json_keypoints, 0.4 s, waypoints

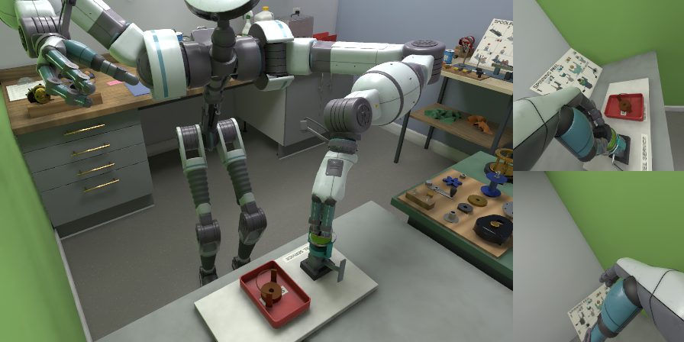R 595 -349 518, 57 73 -38, 82 -54 19, 119, tips 21 -14 152, 30 130 154, 6 130 155. L 724 48 173, 0 1 -100, -78 62 1, 25, tips 23 -36 153, 33 -81 155, 8 -81 154. Base. Camera 1271 -335 735, -78 31 -54, 37 93 0
{"right": {"points": [526.8, -435.8, 564.2, 538.3, -310.9, 505.0, 652.1, -386.3, 531.2], "thumb": [21.4, -13.6, 151.9], "index": [29.9, 129.6, 153.6], "middle": [5.8, 130.3, 154.5]}, "left": {"points": [724.2, 46.3, 293.0, 706.5, 61.8, 173.2, 741.8, 33.7, 172.8], "thumb": [22.7, -35.8, 152.7], "index": [33.2, -81.5, 154.6], "middle": [8.3, -81.1, 154.3]}, "base": [0.0, 0.0, 0.000]}

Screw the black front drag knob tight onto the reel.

{"right": {"points": [526.6, -436.0, 563.8, 538.1, -311.1, 504.7, 651.8, -386.6, 530.8], "thumb": [21.2, -13.5, 151.9], "index": [30.0, 129.5, 153.6], "middle": [5.7, 130.2, 154.5]}, "left": {"points": [725.3, 48.8, 293.6, 719.8, 62.4, 173.5, 730.1, 34.5, 173.6], "thumb": [21.7, -49.8, 148.7], "index": [32.2, -71.5, 151.6], "middle": [8.3, -73.1, 151.3]}, "base": [0.0, 0.1, 0.000]}
